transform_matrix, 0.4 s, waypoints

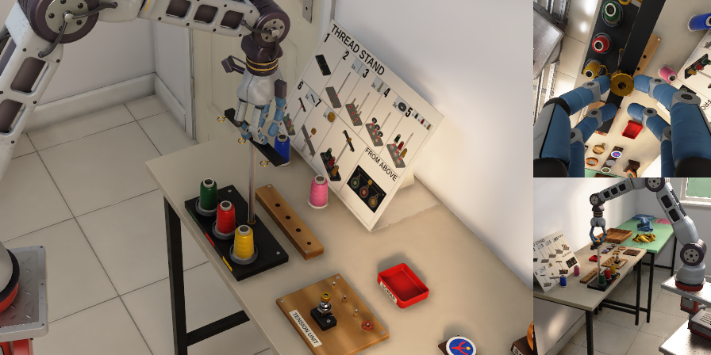R 435 -568 278, 0 0 -100, 69 -73 1, 23, tips 18 -19 147, 18 20 147, -18 14 145, -18 -14 145. Camera -892 -281 1363, 73 -17 -66, -20 -98 3
matrix: 0.727 0.687 0.003 0.435 0.687 -0.727 -0.004 -0.568 0.000 0.005 -1.000 0.278; gripper: 0.023; thumb: 0.018 -0.019 0.147; index: 0.018 0.020 0.147; middle: -0.018 0.014 0.145; ring: -0.018 -0.014 0.145

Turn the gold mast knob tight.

matrix: 0.976 -0.219 0.002 0.430 -0.219 -0.976 -0.008 -0.552 0.003 0.008 -1.000 0.277; gripper: 0.008; thumb: 0.018 -0.011 0.144; index: 0.018 0.007 0.143; middle: -0.018 0.010 0.143; ring: -0.018 -0.010 0.143
